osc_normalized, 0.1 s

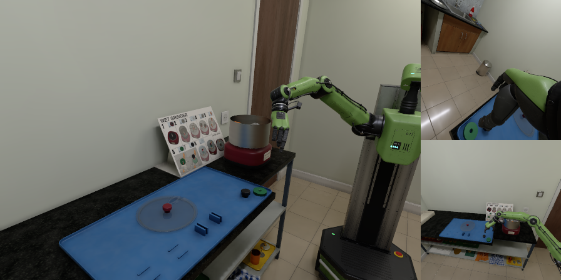R 615 -471 225, 10 -2 -100, 94 33 8, 48, tips 15 4 124, 15 90 125, 6 43 74, -10 40 66. Base. Camera 1580 -278 569, -84 -44 -33, -47 88 3

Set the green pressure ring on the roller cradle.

[0.031, -0.024, -0.107, -0.093, -0.036, 0.044, 0.05, 0.000, -0.016, -0.003, 0.000, 0.006, -0.001, 0.000, 0.000, 0.000, 0.000, 0.000, 0.000, 0.000, 0.000, 0.000]
